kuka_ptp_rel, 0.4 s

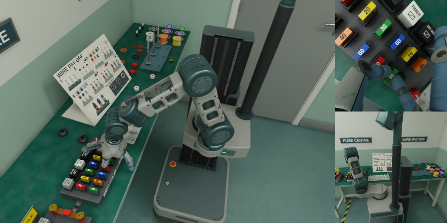R joints -5 66 16 115 12 37 111, 367 -367 67, -4 -26 -96, -100 1 4, 7, tips 0 -13 156, 105 0 153, 0 13 157, -98 0 155. Torso joints 522. Base. Camera 839 -46 869, -70 -14 -70, -24 97 5

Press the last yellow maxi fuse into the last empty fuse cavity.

PTP_REL {A1 4.35, A2 8.39, A3 -9.72, A4 5.82, A5 -3.91, A6 2.75, A7 -10.36}
GRIP(18.2)
SET_thumb({thumb_x 0.0, thumb_y -6.1, thumb_z 1.5})
SET_index({index_x 12.6, index_y 0.0, index_z -9.3})
SET_middle({middle_x 0.0, middle_y 6.9, middle_z 0.8})
SET_ring({ring_x -18.4, ring_y 0.0, ring_z -10.9})
